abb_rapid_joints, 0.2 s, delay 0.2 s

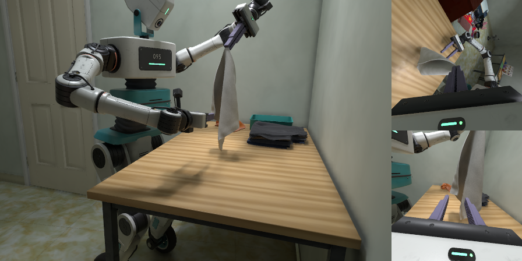R joints 61 47 -81 81 -16 67 -104, 447 -55 959, -20 98 -7, 98 20 -1, 50. L joints -58 144 83 72 150 -89 30, 464 78 1222, -17 -66 -73, -18 -71 68, 3. Torso joints 344. Base. Camera 997 -857 1120, -58 79 -22, 80 59 2
T_ROB_R: MoveAbsJ [61.0,46.9,-80.5,80.6,-15.9,67.0,-103.7], vmax, fine, tool0;
T_ROB_R: g_MoveTo 49.9;
T_ROB_L: MoveAbsJ [-57.9,144.0,82.9,71.9,150.2,-88.7,29.9], vmax, fine, tool0;
T_ROB_L: g_MoveTo 2.6;
Set_torso [343.6];
Set_base [0.0,0.0,0.0];

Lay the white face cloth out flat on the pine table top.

T_ROB_R: MoveAbsJ [60.8,44.6,-80.3,77.7,-15.7,69.7,-104.8], vmax, fine, tool0;
T_ROB_L: MoveAbsJ [-58.6,145.6,83.3,69.3,150.8,-91.5,27.3], vmax, fine, tool0;
T_ROB_L: g_MoveTo 5.1;
